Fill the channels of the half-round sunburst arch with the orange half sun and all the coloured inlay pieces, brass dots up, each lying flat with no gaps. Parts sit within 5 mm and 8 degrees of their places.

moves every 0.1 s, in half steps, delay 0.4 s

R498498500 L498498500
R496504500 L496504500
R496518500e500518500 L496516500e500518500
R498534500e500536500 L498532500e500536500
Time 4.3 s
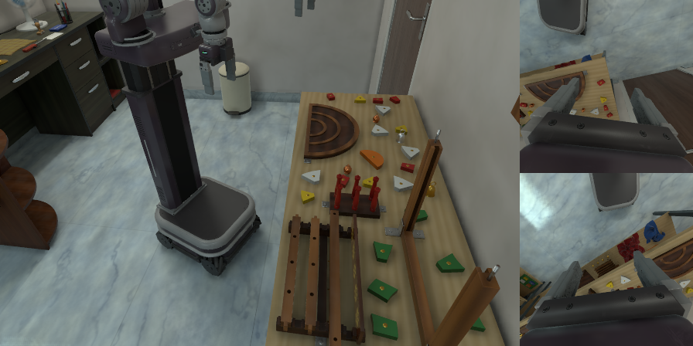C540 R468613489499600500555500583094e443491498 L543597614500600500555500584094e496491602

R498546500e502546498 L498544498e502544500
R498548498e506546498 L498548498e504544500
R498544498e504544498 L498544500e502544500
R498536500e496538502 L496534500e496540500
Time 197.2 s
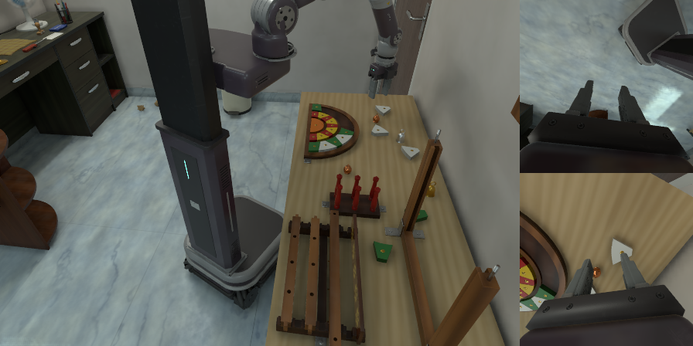C540 R615665560499600500594501535051e576552539 L408647604500600500506500400047e406521607

hold
hold
hold
R500500498
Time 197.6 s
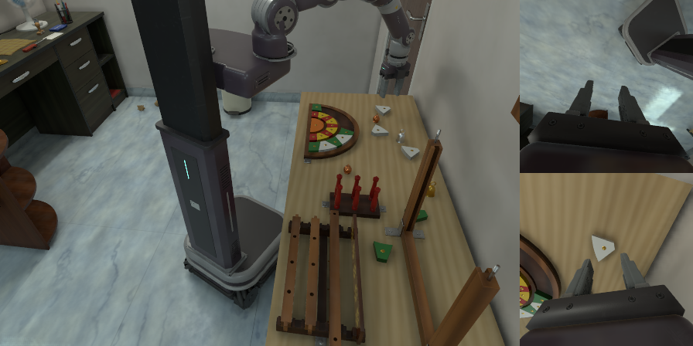C540 R623665559499600500597501523051e579558537 L408647604500600500506500400047e406521607

R498510498500500500511
R496526498
R496540496
R496550496
R496550496
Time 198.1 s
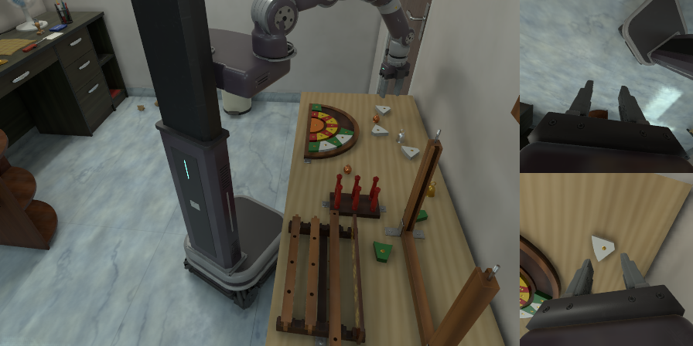C540 R623665559499600500597501523051e580559537 L408647604500600500506500400047e406521607

R498542498
R498530498
R498522498
R500512498
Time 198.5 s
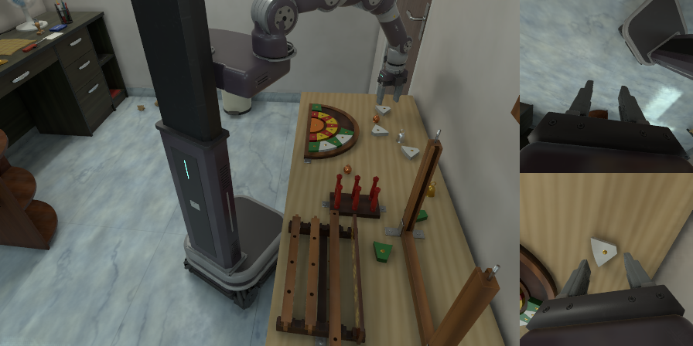C540 R622673559499600500597501523062e580566537 L408647604500600500506500400047e406521607

R500504500
hold
hold
hold
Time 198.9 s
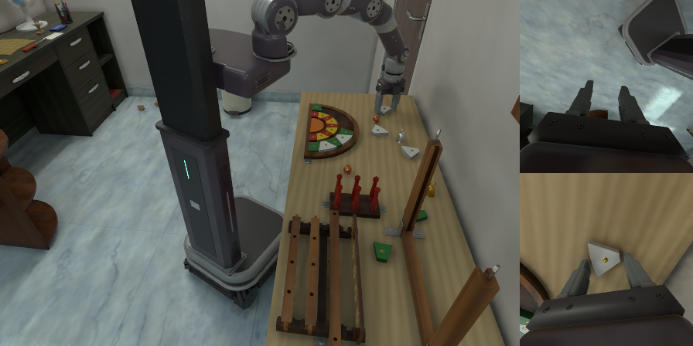C540 R622681559499600500597501523062e580573537 L408647604500600500506500400047e406521607

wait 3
R498498500
hold
R498498498
hold
R498498498500500500482
hold
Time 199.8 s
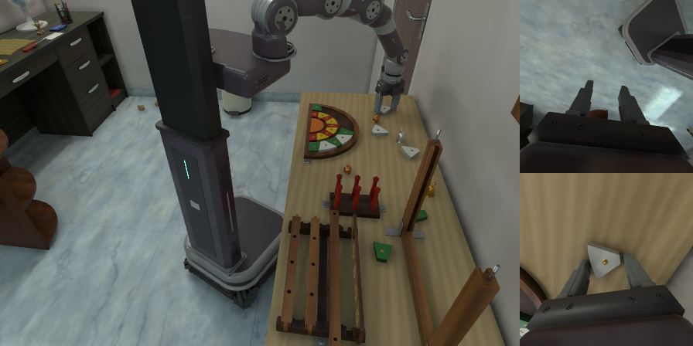C540 R622682559499600500597501523062e580574537 L408647604500600500506500400047e406521607

hold
hold
R500496498
R500490498500500500495
R500480500
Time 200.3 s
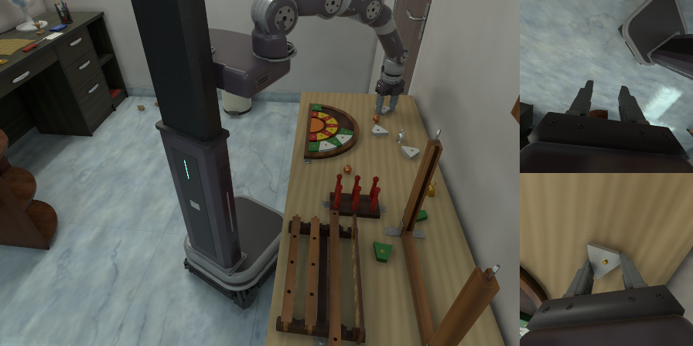C540 R622682559499600500597501523049e580574537 L408647604500600500506500400047e406521607

R498468500
R496458498500498500500
R490450498500484500500
R480448496500466500500
R466454494500448500500
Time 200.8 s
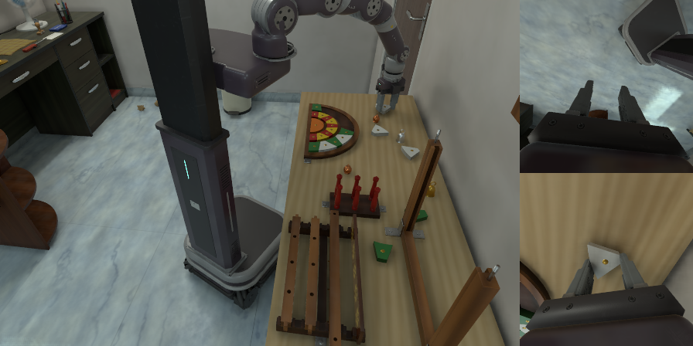C540 R622678559499600500597501523048e580570537 L408647604500600500506500400047e406521607

R454464492500434502500
R446478492498426502500
R442490490498424502500
R440496490500426502500
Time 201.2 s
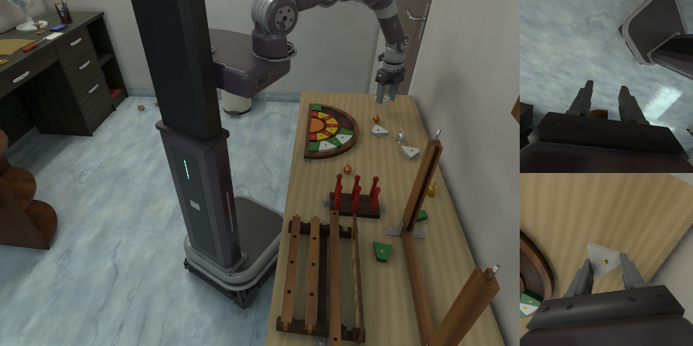C540 R618668558500600500589500545048e578557537 L408647604500600500506500400047e406521607

R440498490500426500500e490470508 Le500500498
R444500482500426500500
R452500472500426500500
R458500462500428502500
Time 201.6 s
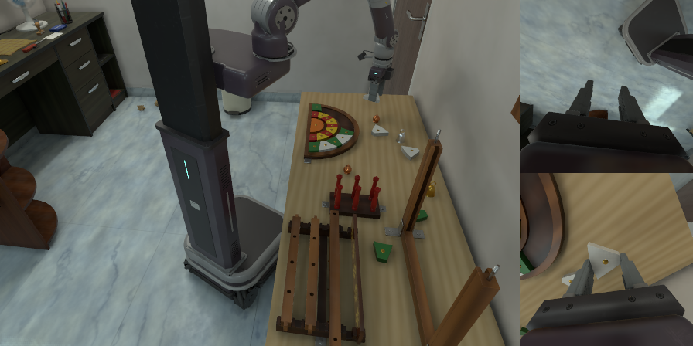C540 R606665556499600500552500586048e575548539 L408647604500600500506500400047e406521607

R462498454500428502500
R466498450500426500500
R466498450500426500500
R464500448498426500500
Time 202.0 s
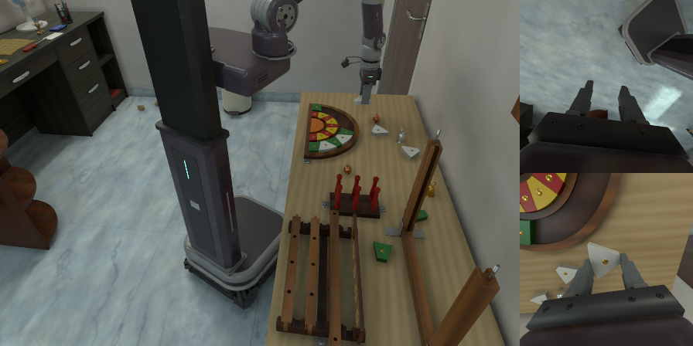C540 R596665552500600500504500600048e573543539 L408647604500600500506500400047e406521607

R464500448498426500500
R466500450500426500500
R468504450500426500500
R470510456500430502500
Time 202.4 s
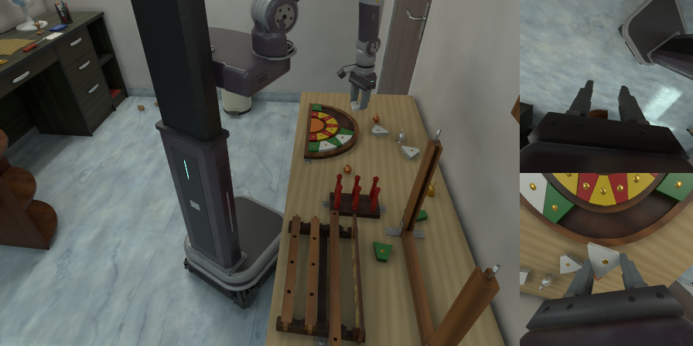C540 R588665541499600500451500587048e573540534 L408647604500600500506500400047e406521607

R474516462500438502500
R484522474500452500500
R490524486500466498500
R496520494500480500500
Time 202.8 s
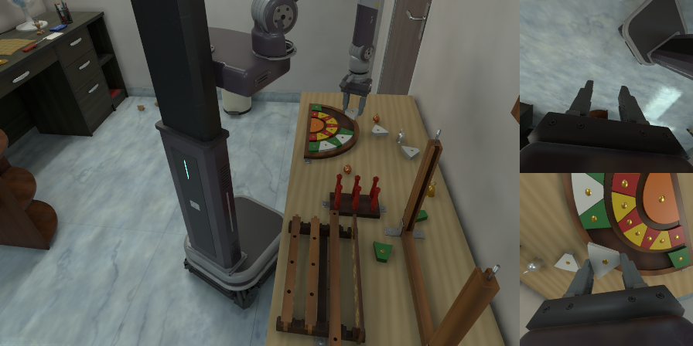C540 R580666530499600500409499542048e574539527 L408647604500600500506500400047e406521607

R500514498500494500500
R500508500
hold
hold
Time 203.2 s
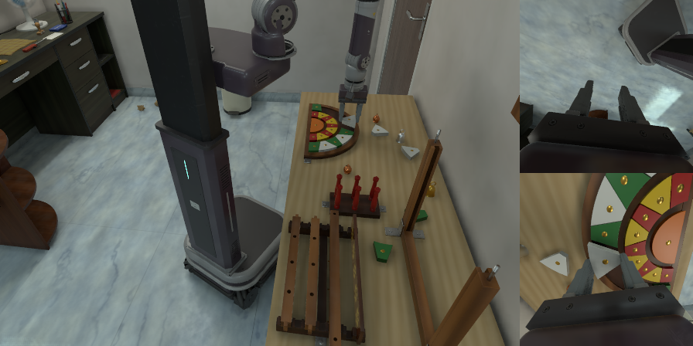C540 R577671526499600500401499516048e572543524 L408647604500600500506500400047e406521607

hold
R500510502498500500500
R498520506
R498520504
R500514500
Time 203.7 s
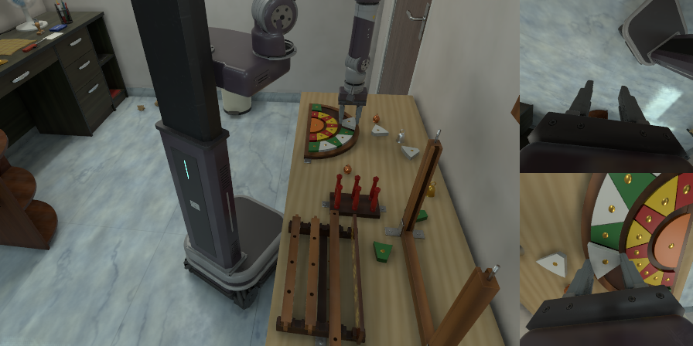C540 R577672526499600500401499515048e572545524 L408647604500600500506500400047e406521607

R498510496
R498508496500502500500
R500506496
R498504498
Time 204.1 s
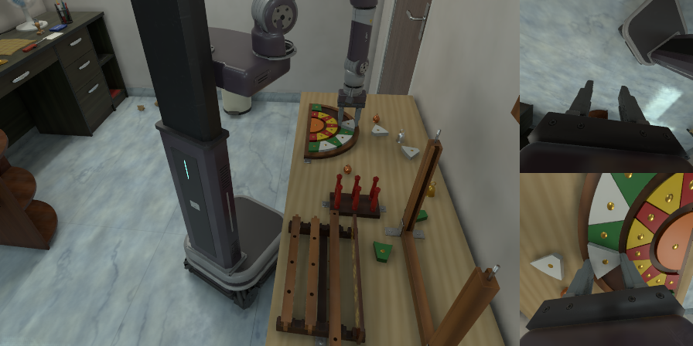C540 R577676527499600499401499515048e570550524 L408647604500600500506500400047e406521607

hold
hold
hold
R498500498500502500510
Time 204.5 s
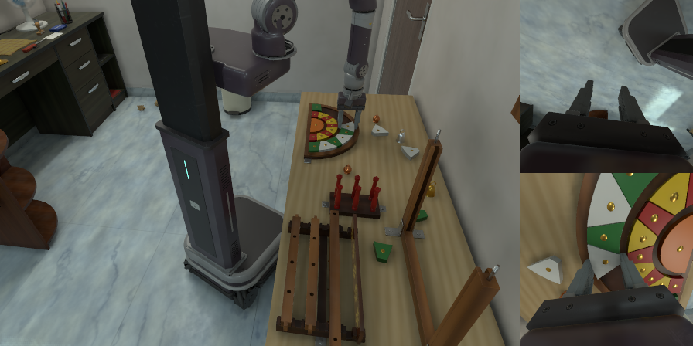C540 R577678526499600499401499516048e569552524 L408647604500600500506500400047e406521607

hold
R492500498
R494496498
R494492498
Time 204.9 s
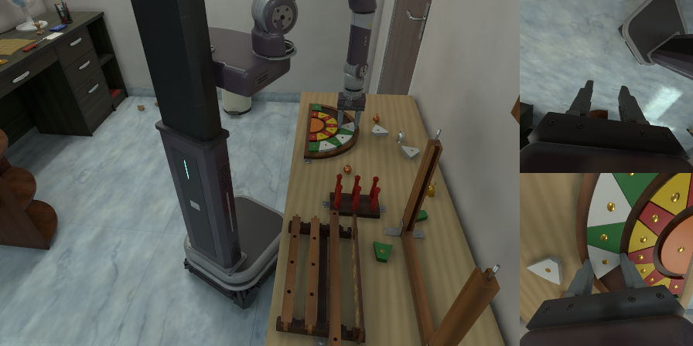C540 R577678527499600499401499516048e569552524 L408647604500600500506500400047e406521607

R494488498500500500492
R494482498
R496472498
R504460492
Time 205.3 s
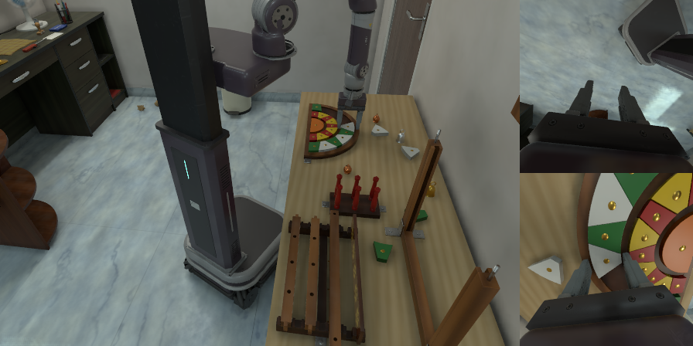C540 R578678527499600499401499517058e569551524 L408647604500600500506500400047e406521607

R510448478500498500500
R522454454500494500500
R541472426500490500500
R551488406500490502500
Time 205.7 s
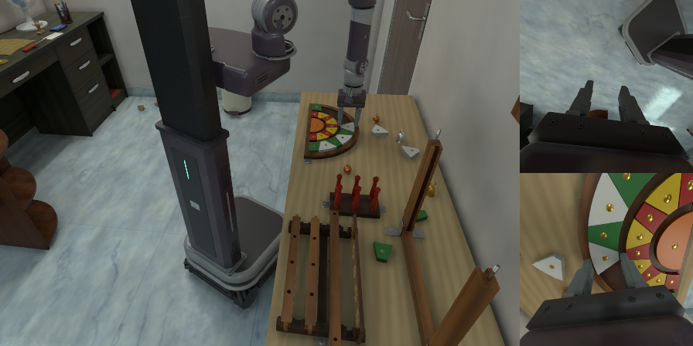C540 R577673526499600499401500517050e568545523 L408647604500600500506500400047e406521607

R557496398500490502500
R557500398500488500500
R557498398500488500500
R553496396500490500500
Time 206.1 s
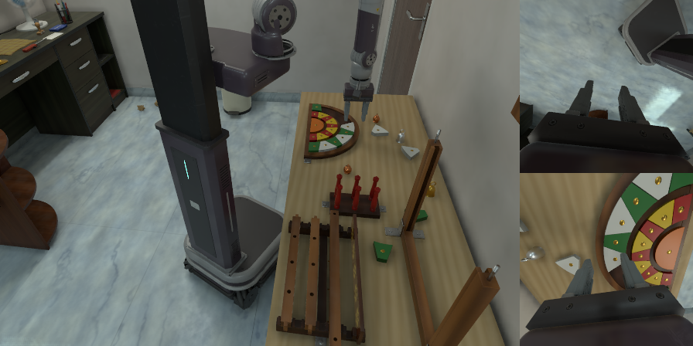C540 R583665515500600500401500511050e576538511 L408647604500600500506500400047e406521607

R549498394500490498500
R543500392500488498500
R537500392498488500500
R533498390498492500500
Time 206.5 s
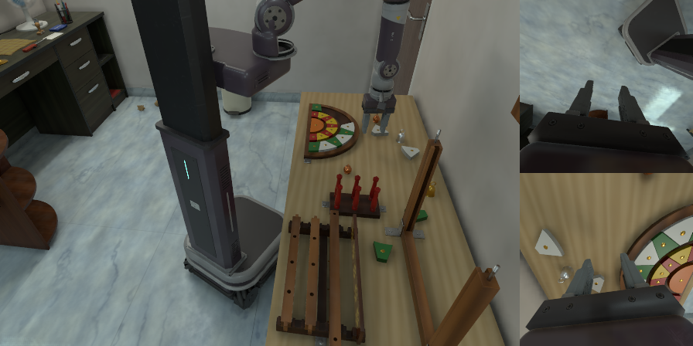C540 R593665496499600500400499504050e581539497 L408647604500600500506500400047e406521607

R531498388
R527498388
R521498386498500498500
R513498386
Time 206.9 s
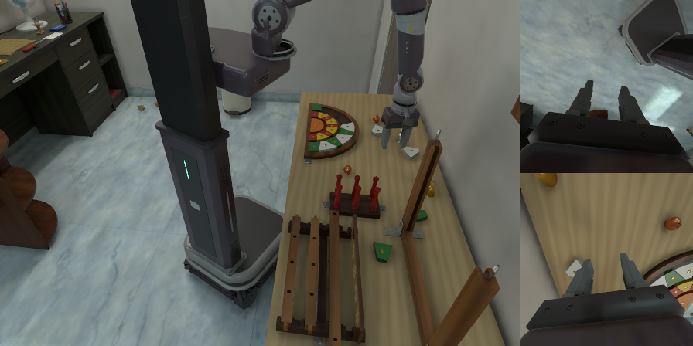C540 R603665474499600501400499496050e580542480 L408647604500600500506500400047e406521607

R503498386
R495500388
R491500394
R491498410
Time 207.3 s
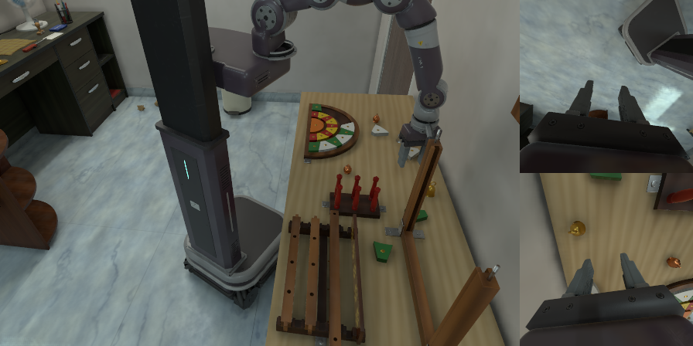C540 R609665450499600501400499494050e577548466 L408647604500600500506500400047e406521607

R492498434
R494500460
R496500482
hold
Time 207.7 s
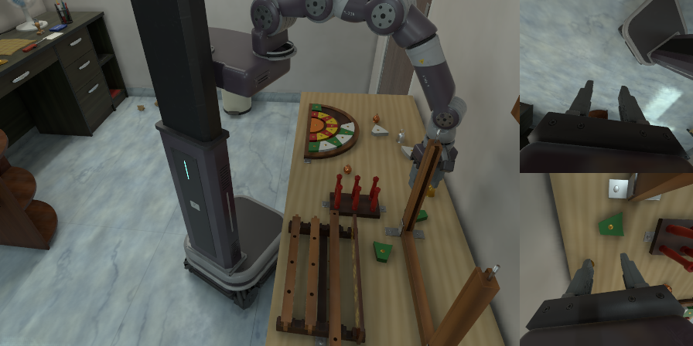C540 R608665424500600501400500494050e571557451 L408647604500600500506500400047e406521607

hold
hold
hold
R500498502
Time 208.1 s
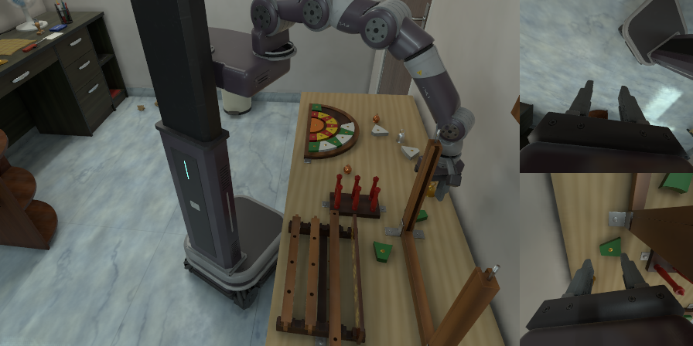C540 R607665416500600501400500494050e570560449 L408647604500600501506501400047e406521607

R500498504
hold
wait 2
R500514502500500500531
R498534504
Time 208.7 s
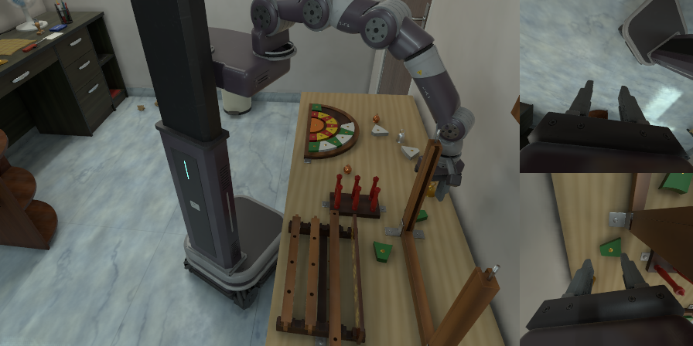C540 R607665416500600501400500494050e570560449 L408647604500600500506501400047e406521607

R496548506
R498550504
R498546502
R498538502
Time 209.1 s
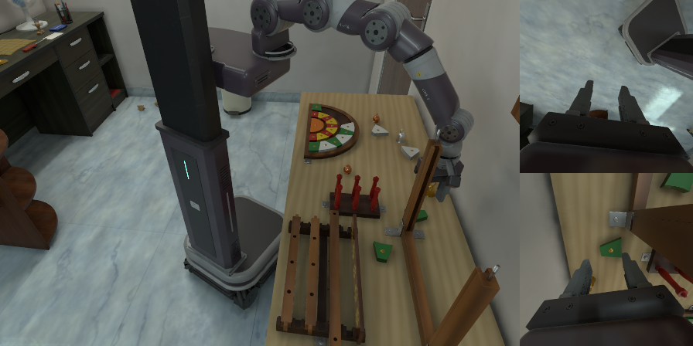C540 R607669417500600501400500494081e570563449 L408647604500600500506500400047e406521607

R498526502
R500516502
R500506500
hold
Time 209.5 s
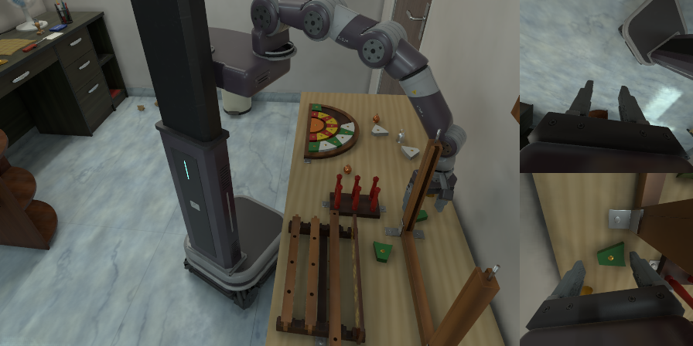C540 R607678417499600501400499494081e570571449 L408647604500600500506500400047e406521607

R500498500
hold
R500498502498500500464
hold
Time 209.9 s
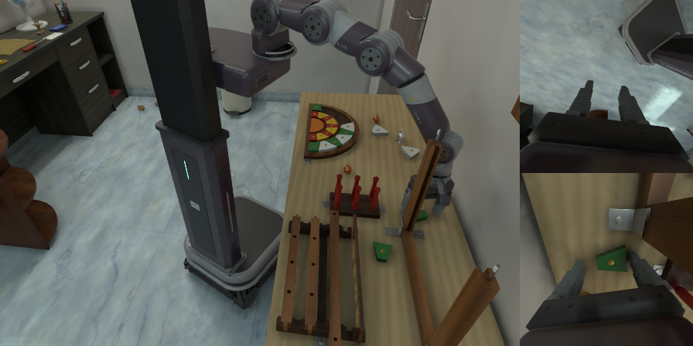C540 R607682417500600501400500494081e570576450 L408647604500600500506500400047e406521607

hold
hold
R498496500
R498482500500500500494
R500466502
